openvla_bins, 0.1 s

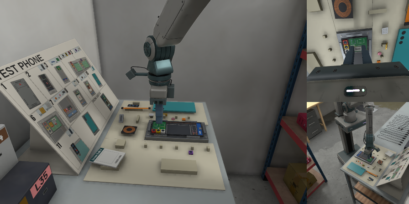R 20 51 677, 1 90 44, 11 -43 89, 19. Camera 390, -1 -90 -44

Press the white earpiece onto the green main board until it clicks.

127 129 129 128 128 128 23
